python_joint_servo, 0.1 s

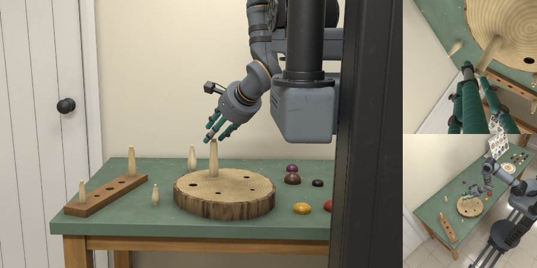R joints -68 56 61 137 3 -78 105, 534 318 996, 63 43 -64, -53 -36 -77, 42. Torso joints 932. Base. Camera -705 279 1274, 97 6 -22, 6 -100 0
arm.servo_j([-1.179, 0.984, 1.061, 2.383, 0.048, -1.363, 1.829])
arm.gripper.move(0.042)
torso.move(0.932)
base.move(0.000, 0.000, 0.000)

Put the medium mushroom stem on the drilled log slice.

arm.servo_j([-1.105, 0.905, 0.985, 2.357, -0.033, -1.227, 1.814])
arm.gripper.move(0.038)
